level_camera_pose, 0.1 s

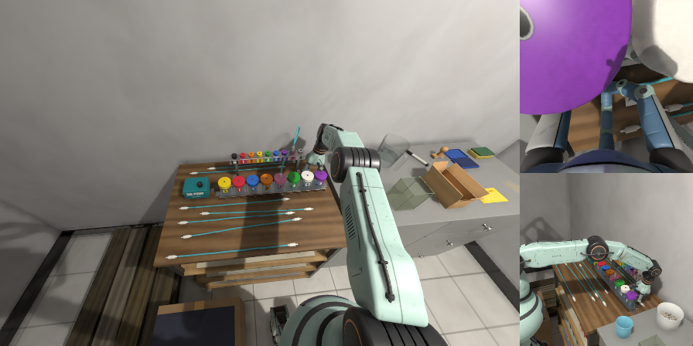R 256 739 611, -17 97 -15, -85 -7 52, 2, tips 0 -10 143, 6 5 142, -8 5 142. Base. Head -6 50. Camera 1552, 0 77 64, 100 0 0
R564685403483597485415493552002t500500500i500500500m500500500 B500500500 E500500

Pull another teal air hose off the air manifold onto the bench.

R564685403483597485415493552000t500503499i497497498m504497498
